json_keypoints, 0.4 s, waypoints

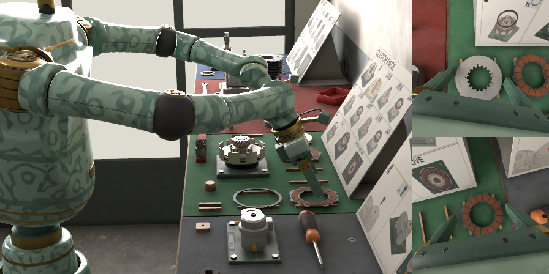R 678 -118 897, 43 -1 -90, -2 -100 0, 110. L 674 293 870, 52 -13 -84, -25 -97 0, 110. Base. Camera 470 -1547 1499, -2 95 -33, 100 1 -3
{"right": {"points": [625.6, -116.6, 1005.4, 678.8, -52.7, 897.2, 676.6, -182.5, 897.3]}, "left": {"points": [610.7, 308.8, 970.6, 657.4, 229.7, 869.7, 689.7, 355.6, 869.6]}, "base": [0.0, 0.0, 0.000]}

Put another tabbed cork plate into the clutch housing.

{"right": {"points": [625.2, -115.4, 990.9, 678.4, -51.5, 882.8, 676.3, -181.2, 882.9]}, "left": {"points": [611.2, 308.9, 970.9, 660.0, 237.5, 870.0, 688.3, 347.9, 869.9]}, "base": [0.0, -0.1, 0.000]}
